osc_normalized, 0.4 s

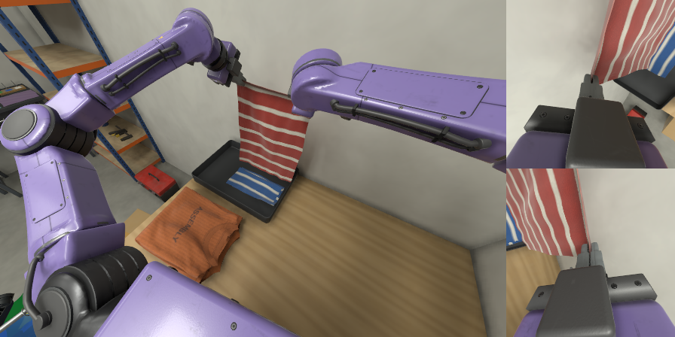R 607 66 1318, 83 11 -55, 56 -10 83, 6. L 644 285 1328, 73 -14 -67, -65 12 -75, 2. Base. Head 22 48. Camera 123 30 1545, 62 25 -74, 38 -93 0

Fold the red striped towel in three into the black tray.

[0.314, 0.102, -0.026, -0.018, -0.132, -0.003, 0.90, 0.319, 0.106, -0.013, -0.016, -0.083, -0.002, 1.00, 0.000, 0.000, 0.000, 0.000, 0.000]
